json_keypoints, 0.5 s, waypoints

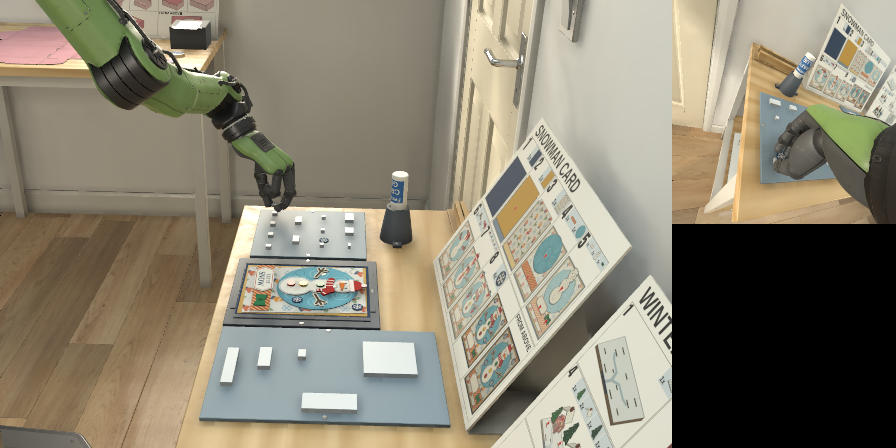R 302 -532 28, 1 -2 -100, -37 -93 2, 9, tips 15 34 125, 24 58 126, 7 58 125, -10 41 60. Base. Camera -997 -782 645, 89 9 -45, 11 -99 2
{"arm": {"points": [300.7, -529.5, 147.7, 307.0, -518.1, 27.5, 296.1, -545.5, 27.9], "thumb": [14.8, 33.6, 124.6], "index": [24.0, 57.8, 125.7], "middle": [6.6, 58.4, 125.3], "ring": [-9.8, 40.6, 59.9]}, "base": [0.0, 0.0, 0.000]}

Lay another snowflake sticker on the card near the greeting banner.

{"arm": {"points": [300.6, -527.8, 162.1, 305.6, -522.7, 41.9, 298.3, -541.3, 42.4], "thumb": [15.6, 42.2, 122.3], "index": [23.0, 53.5, 124.4], "middle": [6.3, 53.8, 123.5], "ring": [-9.8, 41.0, 58.3]}}
